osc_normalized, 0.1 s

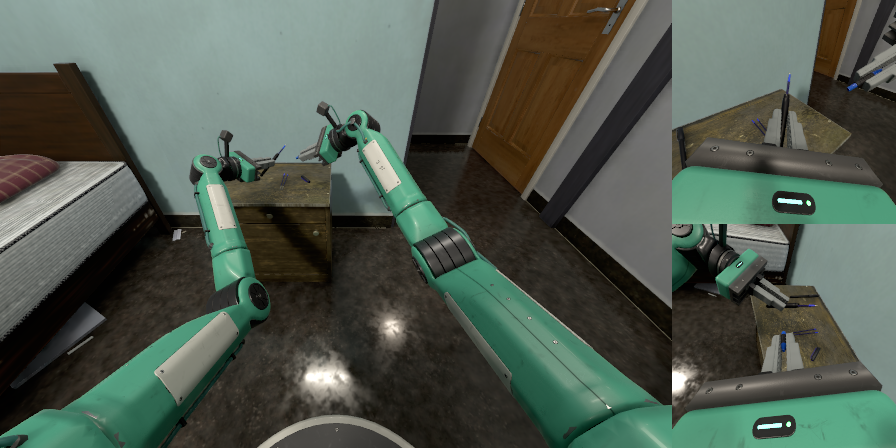R 839 105 669, 34 80 -50, 92 -17 36, 8. L 878 229 627, 77 -60 -22, -63 -75 -17, 10. Camera 140 1 985, 76 1 -64, 1 -100 0

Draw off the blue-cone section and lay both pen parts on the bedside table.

[0.024, 0.022, -0.039, 0.029, 0.025, -0.075, 0.90, 0.043, 0.032, -0.029, -0.004, 0.060, 0.097, 0.89]
